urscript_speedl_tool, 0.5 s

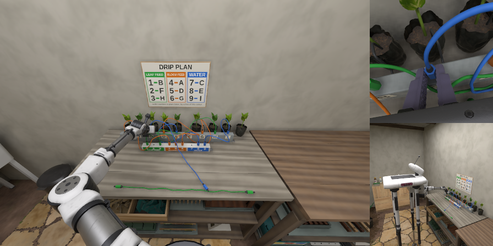R -243 543 689, 2 70 72, 100 -1 -2, 15. Base. Head 0 34. Camera 1435, 0 57 83, 100 0 0

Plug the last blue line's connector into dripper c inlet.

speedl(in_tool([0.001, 0.000, -0.001, 0.00, 0.01, 0.00]), a=5)
rq_move(193)
set_base([0.000, 0.000, 0.000])
set_head([0.00, 0.00])
